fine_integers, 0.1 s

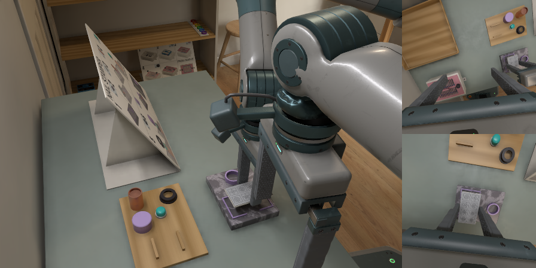R 551 -130 66, 0 -1 -100, 16 -99 1, 55. L 601 116 261, 0 0 -100, 0 -100 0, 128. Camera 760 378 658, -15 -76 -63, -98 19 0
55143,-12985,6613,31244,2558,15,5524,60136,11623,26093,31408,-22,18,12800

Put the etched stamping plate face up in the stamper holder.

55164,-12870,5323,31241,2563,15,5215,60135,11656,26087,31405,-21,14,12800
